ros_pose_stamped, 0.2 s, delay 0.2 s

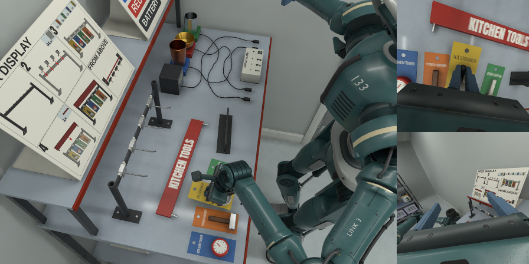R 368 -78 570, 64 76 -7, 76 -64 0, 110. L 446 218 59, 33 -13 -93, -13 -99 9, 11. Base. Camera 419 626 954, 9 -57 -81, -99 -16 0
right_pose: {position: {x: 0.3679, y: -0.0783, z: 0.5697}, orientation: {x: -0.664, y: -0.307, z: -0.618, w: 0.289}}
right_gripper: {position: 0.1100}
left_pose: {position: {x: 0.4464, y: 0.2179, z: 0.0590}, orientation: {x: 0.982, y: -0.058, z: 0.173, w: 0.058}}
left_gripper: {position: 0.0112}
base: {forward: 0.0000, left: 0.0000, turn_left: 0.000}

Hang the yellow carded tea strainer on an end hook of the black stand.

right_pose: {position: {x: 0.3679, y: -0.0782, z: 0.5697}, orientation: {x: -0.664, y: -0.307, z: -0.618, w: 0.289}}
left_pose: {position: {x: 0.4957, y: 0.2577, z: 0.0827}, orientation: {x: 0.947, y: -0.118, z: 0.254, w: 0.160}}
left_gripper: {position: 0.0073}
